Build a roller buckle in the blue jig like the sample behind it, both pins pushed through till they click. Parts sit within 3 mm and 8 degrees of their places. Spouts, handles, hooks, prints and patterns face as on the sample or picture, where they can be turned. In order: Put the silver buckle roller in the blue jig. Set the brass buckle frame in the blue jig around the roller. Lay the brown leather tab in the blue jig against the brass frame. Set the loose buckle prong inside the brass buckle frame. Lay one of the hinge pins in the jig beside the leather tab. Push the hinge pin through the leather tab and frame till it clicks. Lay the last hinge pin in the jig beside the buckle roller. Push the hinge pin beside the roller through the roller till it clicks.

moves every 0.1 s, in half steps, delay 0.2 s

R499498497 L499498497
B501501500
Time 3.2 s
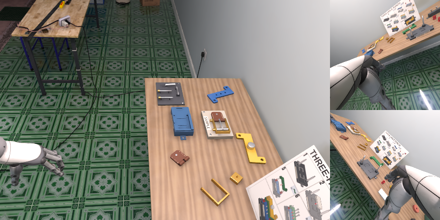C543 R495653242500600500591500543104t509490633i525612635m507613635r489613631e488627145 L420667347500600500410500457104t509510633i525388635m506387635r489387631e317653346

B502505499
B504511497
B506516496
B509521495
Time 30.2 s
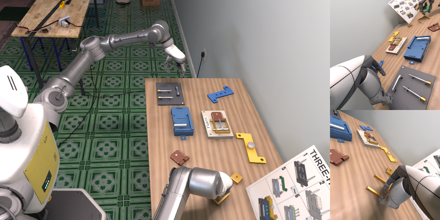C543 R559702361500600500576500565007t516534634i517567635m507547580r489543571e489664273 L527685516500600498409501542037t513486634i516413636m507453580r489457572e421663527

L504498487501506498500e515506496
L501496494e510504498
hold
hold
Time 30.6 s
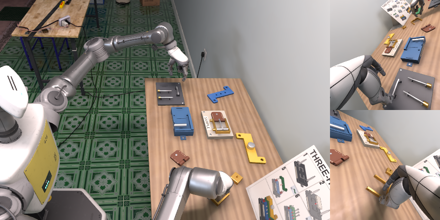C543 R559703361500600500576500565007t516534634i517567635m507547580r489543571e489664273 L529686512500600500413500549037t513486634i516413636m507453580r489457572e426664525

hold
R500506500
R502516501
R501524498502498501500
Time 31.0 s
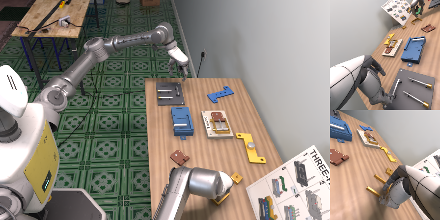C543 R559703361500600500576500565007t516534634i517567635m507547580r489543571e489664272 L529686512500600500413500549037t513486634i516413636m507453580r489457572e426664525

R501524498
R499522497
R498516499
R498508499
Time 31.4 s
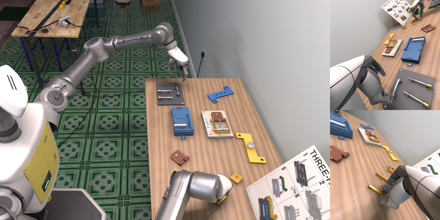C543 R560708362499600500575500566007t516534634i517567635m507547580r489543571e489667273 L529686512500600500413500549037t513486634i516413636m507453580r489457572e426664525

hold
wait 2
Rt500503500i500498500
Rt501505500i500496500
hold
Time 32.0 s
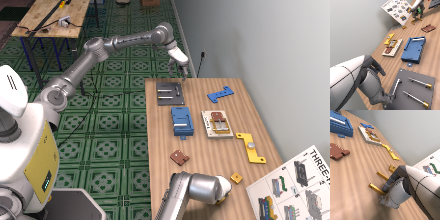C543 R560710362500600500575500566007t516534634i517567635m507547580r489543571e489668273 L529686512500600500413500549037t513486634i516413636m507453580r489457572e426664525

Rt501504500i501496500
Rt501504500i501496500
Ri500496500
Rt500499500i500496500
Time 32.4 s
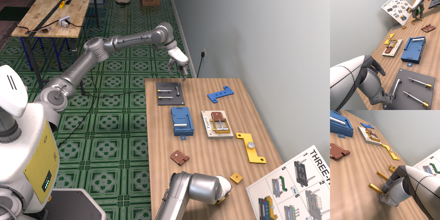C543 R560710362500600500575500566000t517539634i517562635m507547580r489543571e489668273 L529686512500600500413500549037t513486634i516413636m507453580r489457572e426664525

Rt500501500i500499500
Rt501514495i502487495m500500498r500501499
Rt503529488i505475488m500500496r500500497
Rt505536481i507467481r500500497
Rt504535482m500500497r500500497
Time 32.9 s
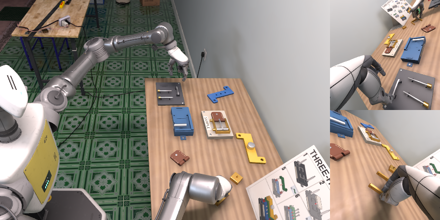C543 R560710362500600500575500566000t517542634i518558635m507547579r489544571e489668273 L529686512500600500413500549037t513486634i516413636m507453580r489457572e426664525

R498494499t504535482i507467481m500500497r500500497
R499492497t504534482m500500497r500500497
R499488497t504534482m500500497r500500497
R498484499t504534482i507467480m500500497r500501497
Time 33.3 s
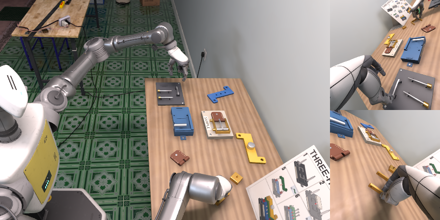C543 R560710362500600501575500566000t517543634i518558635m507547575r489544567e489668273 L529686512500600500413500549037t513486634i516413636m507453580r489457572e426664525

R498476499t504534482m500500497r500501497
R498466499t504534482i507466480m500500497r500501497
R496464498t504533483m500500497r500501498
R497472496t504533483m500501498
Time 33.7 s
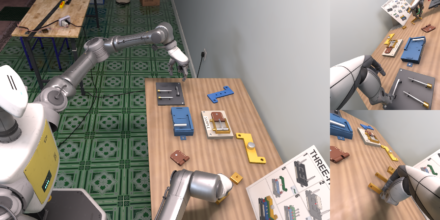C543 R560706362499600500575500566000t518544633i518559635m507547571r489544562e490667273 L529686512500600500413500549037t513486634i516413636m507453580r489457572e426664525

R499484497t504533483m500501498r500502499
R498492499t504533483
Rt504533483
Rt504533483
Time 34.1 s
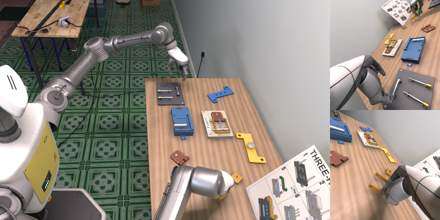C543 R560701362499600500575500566000t518544633i518558635m507548568r489546560e490664273 L529686512500600500413500549037t513486634i516413636m507453580r489457572e426664525

Rt504533483
R499492497t503533483
R499482497t503533483
R496466505t503533483
R490450517t503533483e505468518
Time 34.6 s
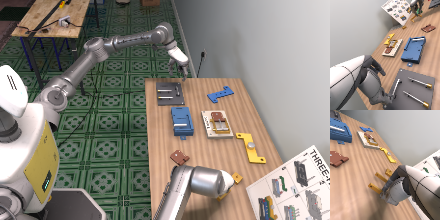C543 R560701362499600500575500566000t518544633i518558635m507548568r489547560e490664273 L529686512500600500413500549037t513486634i516413636m507453580r489457572e426664525

R478452541502506496500t503533483
R467466569503518493500t503533483
R458484588506524492500t503533483
R456494596506522492500t503533483
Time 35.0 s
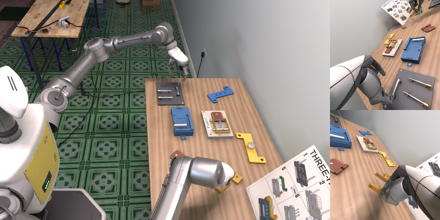C543 R558693366500600501576499565000t518544633i518558635m507548568r489547560e490658276 L529686512500600500413500549037t513486634i516413636m507453580r489457572e426665525

R455498598506522492500t503533483
R453498599506522492500t503533483
R453496599506522492500t503533483
R455498598506522492500t503533483e520498594
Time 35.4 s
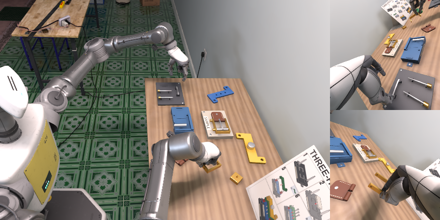C543 R549691387506600504586492550000t518544633i518558635m507548568r489547560e495658288 L529686512500600500413500549037t513486634i516413636m507453580r489457572e426665525

R455498598506522492500t503533483e514494600
R453496599504520491500t503533483e509494606
R453498599503520490500t503533483e503496614
R455498598504522491500t503533483e495494617
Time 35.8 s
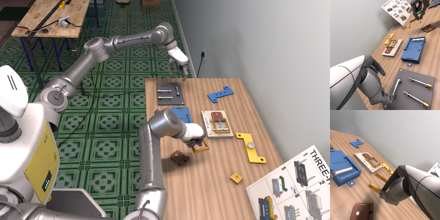C543 R541691406512599506592486537000t518544633i518558635m507548568r489547560e499658308 L529686512500600500413500549037t513486634i516413636m507453580r489457572e426664525

R455498598504522491500t503533483i507465479
R454496596503522490500t503533483
R458504584503518490500t503533483
R468516567503514493500t503533483
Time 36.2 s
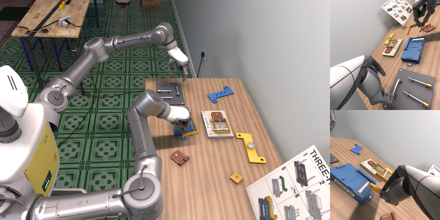C543 R532691428519598507596480521000t518544633i518558635m507548568r489547560e498656333 L529686512500600500413500549037t513486634i516413636m507453580r489457572e426664525

R480520541503510495500t503533483
R490522517t503533483e491510529
R495516502t503533483e497506510
Rt503533483
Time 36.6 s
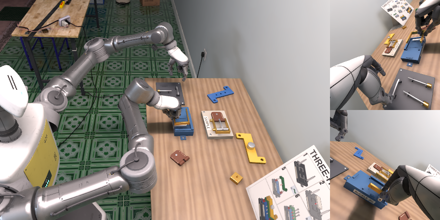C543 R524694446526597505596474507000t518544633i518558635m507548568r489547560e493658352 L529686512500600500413500549037t513486634i516413636m507453580r489457572e426664525

Rt503533483
Rt503533483
Rt503533483
Rt503533483
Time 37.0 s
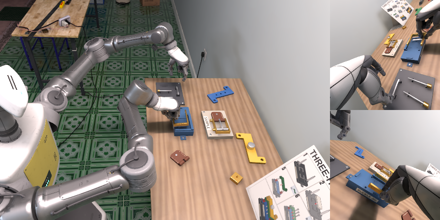C543 R524697447526596505596474507000t517544633i518558635m507548568r489547560e493658352 L529686512500600500413500549037t513486634i516413636m507453580r489457572e426664525

Rt503533483
Rt503533483
Rt503533483
Rt503533483
Rt503533483
Rt503533483
Rt503533483
Rt503533483
Rt503533483
Rt503533483
Rt503533483
Rt503533484
Rt503532484
R497502496501500498500t503533484
R497508496502500496500t503533483
R499510497t503533483
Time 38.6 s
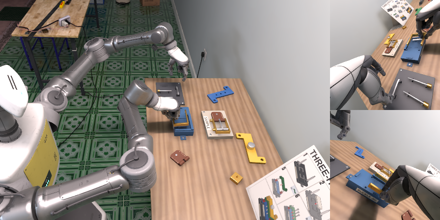C543 R524697447526596505596473507000t517544633i518558635m507548568r489547560e493658352 L529686512500600500413500549037t513486634i516413636m507453580r489457572e426664525

R499508497t503533483
R501502498t503533483
R503498499499500502500t502533483
R503498499500500509500t502533483
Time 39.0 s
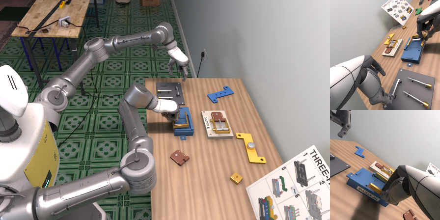C543 R524699447527596506596472507000t517544633i518558635m507548568r489547560e493660352 L529686512500600500413500549037t513486634i516413636m507453580r489457572e426664525

R505498498499500515500t502533484
R508498497498500513500t502533484
R509498500t502533484
R509500500t502533483
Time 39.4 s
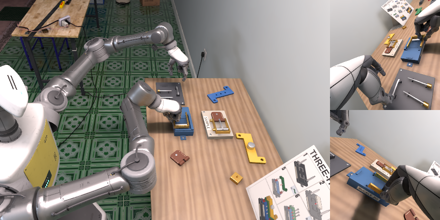C543 R525699447521598505597479507000t517544634i518558635m507548568r489547560e493660352 L529686512500600500413500549037t513486634i516413636m507453580r489457572e426664525

R507500499t502533483
R504500497t502533483
R501500498t502532483
R500500496t502533483
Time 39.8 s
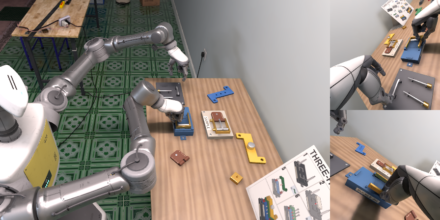C543 R527700447519598505598481507000t517544634i518558635m507548568r489547560e493661352 L529686512500600500413500549037t513486634i516413636m507453580r489457572e426664525

R501500494t502533483
R500500496496500505500t502532483
R501500498490500511500t502533483
R503500499491500518500t502532483
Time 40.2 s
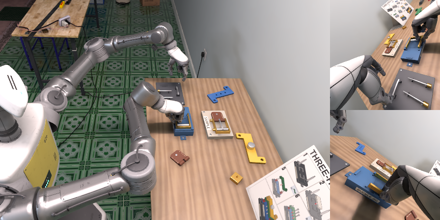C543 R527701447519598505598481508000t517544634i518558635m507548568r489547560e493661352 L529686512500600500413500549037t513486634i516413636m507453580r489457572e426664525

R504500497495500524500t502532484
R504500497499500526500t502532484e494494513
R504500497499500521500t502533484
Rt502533483
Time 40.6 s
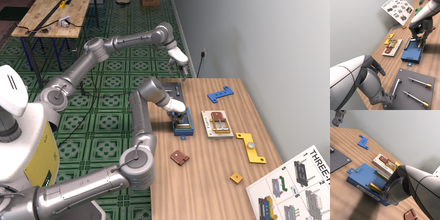C543 R528702447503600499600497508000t517543634i518558635m507548568r489547560e492661355 L529686512500600500413500549037t513486634i516413636m507453580r489457572e426664525

Rt503534483
Rt503534482
Rt503534482
Rt503534482
Rt503534482
Rt503534483
Rt503534483
Rt502526488i505473486
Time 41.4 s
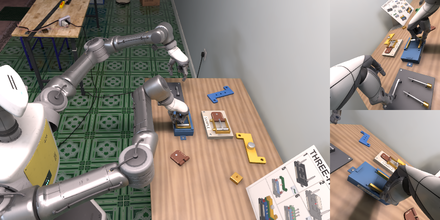C543 R528702447496600498600504508000t517543634i518558635m507548568r489547560e491659356 L529686512500600500413500549037t513486634i516413636m507453580r489457572e426664525

Rt500509497i501490496
Rt500499500i500501500
hold
Ri500501500
Rt500500499
Rt500498499i500502499
Rt499493500i499507500m500499503r500499503
Rt499493500i499509500m500499505r500497506
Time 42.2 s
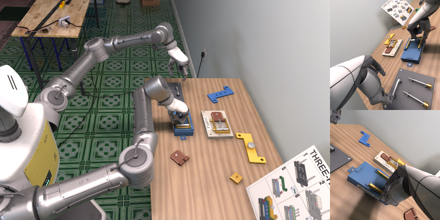C543 R528702447496600498600504508000t517540634i518560635m507548568r489547560e491659356 L529686512500600500413500549037t513486634i516413636m507453580r489457572e426664525

Rt499495501i499506501m500497506r500497507
Rt500499500m500500507r500498507
R498490499
R499480497i499501500m500501504r500500503
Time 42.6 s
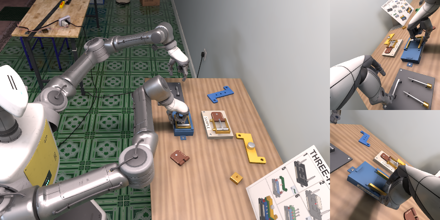C543 R528702447496600498600504508007t516533634i517568635m507547573r489544566e491659356 L529686512500600500413500549037t513486634i516413636m507453580r489457572e426664525

R497466496i499500500
R496458498i500499500m499500502
R498462499m499500502
R499474497499500502500
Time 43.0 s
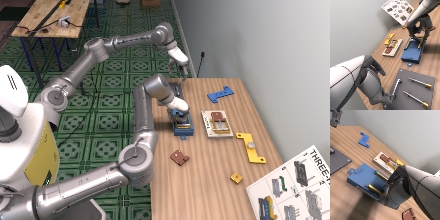C543 R528699447496600498600504508008t516534634i516569636m507547578r489543571e491658356 L529686512500600500413500549037t513486634i516413636m507453580r489457572e426664525

R499486497m500500501
hold
hold
hold
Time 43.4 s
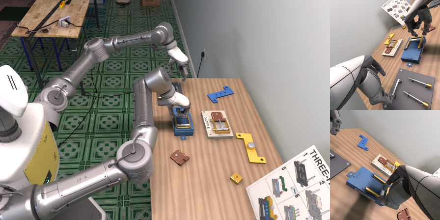C543 R528692447495600498600505508007t516534634i517568636m506547580r489543571e490654357 L529686512500600500413500549037t513486634i516413636m507453580r489457572e426664525

Rt500498501i500502501
Rt498489502i499513502
Rt496475503i499528502
Rt495467500i500534499
Rt495468497i500530496
hold
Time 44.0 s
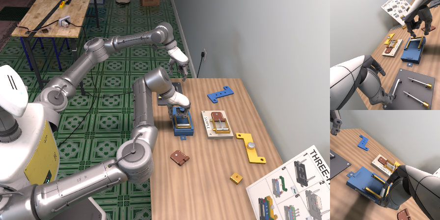C543 R528692447495600498600505508018t515527635i516576637m507547580r489543571e490654357 L529686512500600500413500549037t513486634i516413636m507453580r489457572e426664525

Ri500507498
hold
hold
R499492493501496498500t501505501i500497501
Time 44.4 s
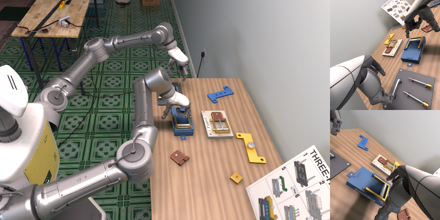C543 R528692447495600498600505508072t509491633i516612634m507547580r489543571e490654357 L529686512500600500413500549037t513486634i516413636m507453580r489457572e426664525

R500488487501486498500t501508501i500494501
R502490472503464499500t502511500i500491501
R505494458503444499500t502510500i500490500
R507498448504434497500t502509499i500490500e531518402
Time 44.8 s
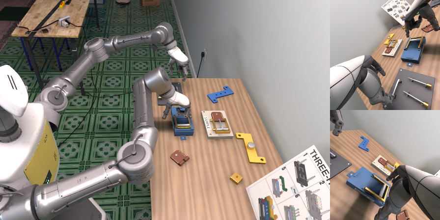C543 R528691446496600498599504513066t510495634i516609635m507547580r489543571e491654355 L529686512500600500413500549037t513486634i516413636m507453580r489457572e426664525

R505498447504430497500t502509496i500490497
R504498449504430497500t502510492i500490493
R506498450505430498500t502510490i500490490
R507498448504430500500t502509492i500491491
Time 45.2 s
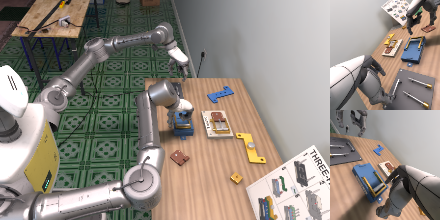C543 R530691437499600498586502550049t511507634i516597635m507547580r489543571e498657335 L529686512500600500413500549037t513486634i516413636m507453580r489457572e426664525

R507498448503432499500t502509496i501491495
R507498448504432500500t501508499i501491499
R507498448504430502500i501490500
R509498449505430503500i500495500
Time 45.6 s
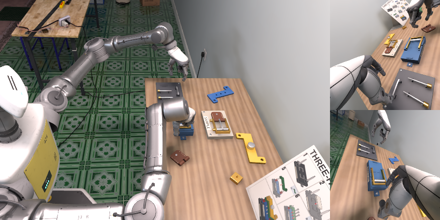C543 R532691426502600501544499590027t515521622i517581624m507547580r489543571e500663319 L529686512500600500413500549037t513486634i516413636m507453580r489457572e426664525

R508498451505432503500t500503500i500496500
R508500451504432502500t500504500
R505500452504430502500t500501499i500498499
R505502458503430504500t500504499i501495498m500500499r500500499
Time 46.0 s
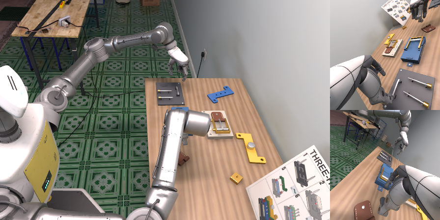C543 R533691417500600504500496600018t516526623i517573624m507547580r489543571e500667313 L529686512500600500413500549037t513486634i516413636m507453580r489457572e426664525

R504508464503432504500t500502500i500499500m500501500r500500501
R503520466503444504500r500500501
R502532468501462503500m500500501
R501544474499480502500
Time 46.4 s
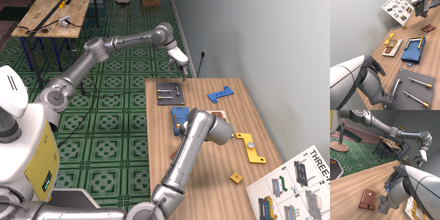C543 R535692406496600507446492584012t516530622i518569623m507547579r489543571e500668320 L529686512500600500413500549037t513486634i516413636m507453580r489457572e426664525

R499550484e499522497
R499542493
R499526497
R496512498
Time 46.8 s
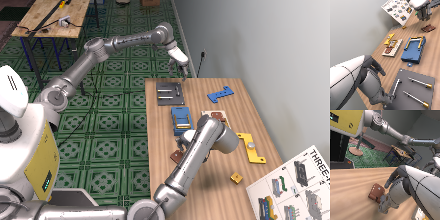C543 R536701401494600507432491572012t516530622i518571624m507547580r489543572e500672322 L529686512500600500413500549037t513486634i516413636m507453580r489457572e426664525

hold
hold
hold
hold
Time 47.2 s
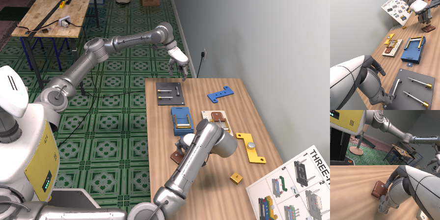C543 R536705401493600506432491573012t516530622i518571624m507547580r489543572e500674322 L529686512500600500413500549037t513486634i516413636m507453580r489457572e426664525

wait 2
R498506499
R500516500501500498500
R500524500
R498524499
R498520499
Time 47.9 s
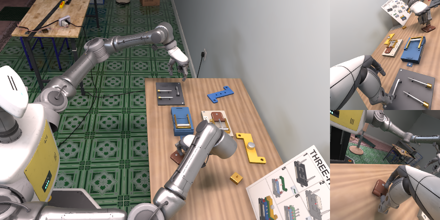C543 R536708402494600506432491573012t516530622i518571624m507547580r489543572e500675322 L529686512500600500413500549037t513486634i516413636m507453580r489457572e426664525

R498516499
hold
hold
hold
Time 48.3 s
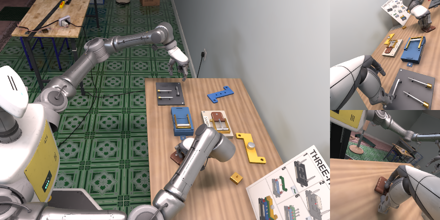C543 R536712402494600507432491573012t516530622i518570623m507547580r489543572e500678322 L529686512500600500413500549037t513486634i516413636m507453580r489457572e426664525

hold
R497500496t500502500i500498500
Rt501505500i501495500
Rt501505500
Rt501505500i501495500
Rt500500499i500496501
Rt500499500i500496501
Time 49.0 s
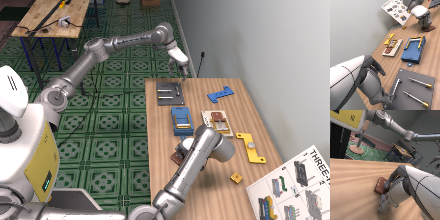C543 R536712402494600507432491573007t517534623i519567623m507547580r489543572e500679321 L529686512500600500413500549037t513486634i516413636m507453580r489457572e426664525

Rt500502500i499500500
Rt500506499i500498498m500500499r500500498
Rt501508498i501496498m500500496r500500497
Rr500500497
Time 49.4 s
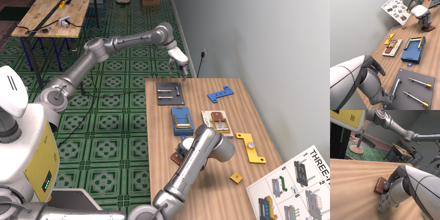C543 R536712402494600507432491573005t517534623i519564624m507547580r489543572e500679322 L529686512500600500413500549037t513486634i516413636m507453580r489457572e426664525

Rt500506498i500496499m500500496r500500497
Rt500507498i500495498m500500497r500500497
R499496497t501507498m500500497r500500497
Rt501507498i501495498m500500497r500500497
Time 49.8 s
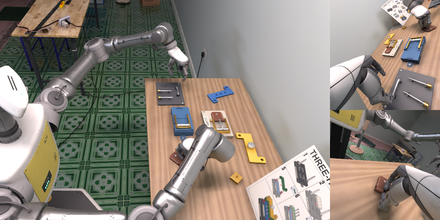C543 R536712402494600506432491573001t518537622i519562623m507547576r489543568e500679321 L529686512500600500413500549037t513486634i516413636m507453580r489457572e426664525

R498494499t501506498m500500497r500501497
R496494498
R496492498m500500497r500501497
R497484496
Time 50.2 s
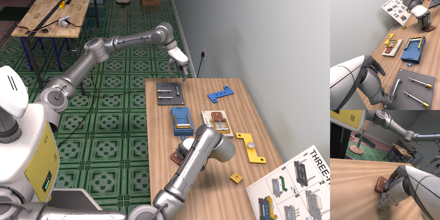C543 R537712402494600506432491573001t518538622i519563623m507547572r489544565e500678322 L529686512500600500413500549037t513486634i516413636m507453580r489457572e426664525

R498474499
R498470499t501507498i501494498m500501498r500501499
R496472498
R496482498
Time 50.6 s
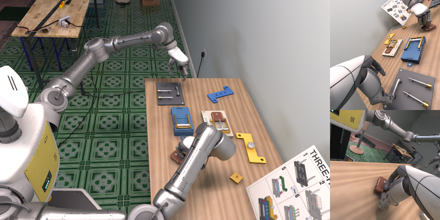C543 R537709402494600506432491573001t518538622i519563623m507547569r489545561e500677322 L529686512500600500413500549037t513486634i516413636m507453580r489457572e426664525

hold
hold
hold
hold
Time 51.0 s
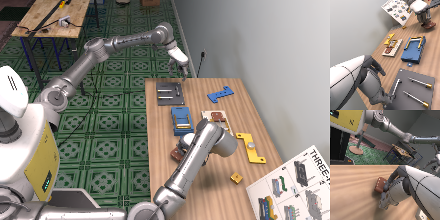C543 R536705402494600506432491573001t518538622i519563624m507548568r489546561e500675322 L529686512500600500413500549037t513486634i516413636m507453580r489457572e426664525

R497488496
R498474499
R498452508
R496438522500502500500
R496442549503518499500e497460534
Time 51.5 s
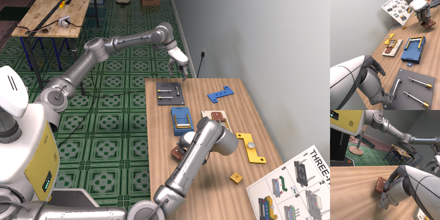C543 R537703402494600506432491573001t518538622i519563624m507548568r489546561e500673323 L529686512500600500413500549037t513486634i516413636m507453580r489457572e426664525

R497458576505534498500e497472530
R495476598505542498500
R495492608507544499500
R495498613508544497500
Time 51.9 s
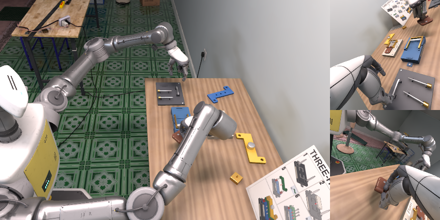C543 R536691415496599509445490583001t518538622i519563624m507548567r489546561e499666328 L529686512500600500413500549037t513486634i516413636m507453580r489457572e426664525

R495500613509544495500
R493498612507544495500e488494554
R493500607507542495500t500506498i501493496m500501500r500501499e484490557
R493514588507536495500
